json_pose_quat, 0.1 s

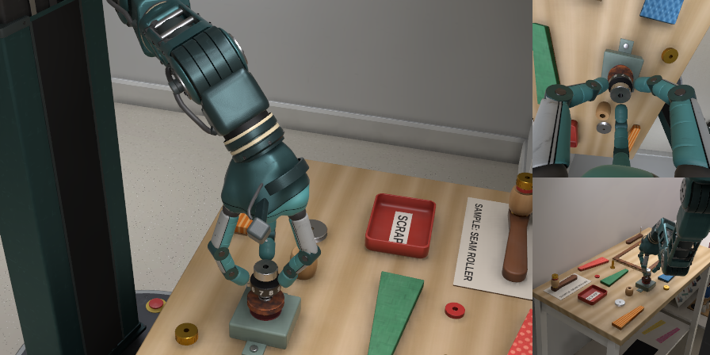R 483 -278 91, -1 0 -100, -100 7 1, 39, tips 0 -27 153, 25 14 152, -24 14 152. Base. Camera 853 -910 707, -42 72 -56, 86 51 0
{"arm": {"position": [0.483, -0.278, 0.091], "rotation": [0.002, 0.683, -0.731, -0.003], "gripper": 0.039, "thumb": [0.000, -0.027, 0.153], "index": [0.025, 0.014, 0.152], "middle": [-0.024, 0.014, 0.152]}, "base": [0.000, 0.000, 0.000]}

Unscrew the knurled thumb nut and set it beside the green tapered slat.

{"arm": {"position": [0.484, -0.278, 0.091], "rotation": [0.001, 0.531, -0.847, -0.001], "gripper": 0.040, "thumb": [0.000, -0.028, 0.152], "index": [0.025, 0.014, 0.153]}}
